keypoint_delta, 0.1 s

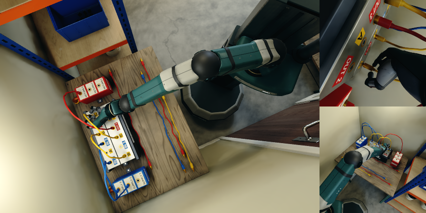R -352 899 70, -85 42 33, -35 1 -94, 11, tips 17 28 106, 18 65 107, 7 44 68. Base. Camera 1032, -1 99 12, 100 1 0

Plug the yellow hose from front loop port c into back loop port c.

R500494499498497497501498506t500500500i500499500m500500505 B500500500
